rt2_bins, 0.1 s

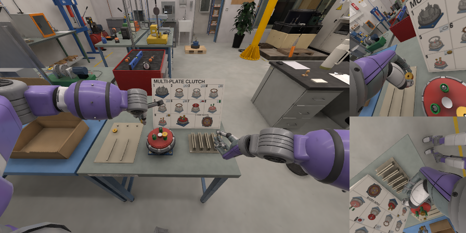R 410 -91 1020, 75 57 -33, -36 -6 -93, 14, tips 14 23 124, 24 50 125, 7 52 125, -10 43 56. L 441 273 1006, 0 0 -100, -75 -66 0, 19, tips 16 -30 124, 24 -64 125, 6 -64 125, -10 -42 56. Base. Head 14 45. Camera 83 20 1437, 69 17 -70, 24 -97 0

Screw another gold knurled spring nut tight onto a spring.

0 128 128 128 128 128 128 219 128 128 128 128 128 128 128 128 128 128 128 128 128 112 127 128 128 137 244 128 128 128 128 128 128 128 128 128 128 128 128 128 128 128 128 128
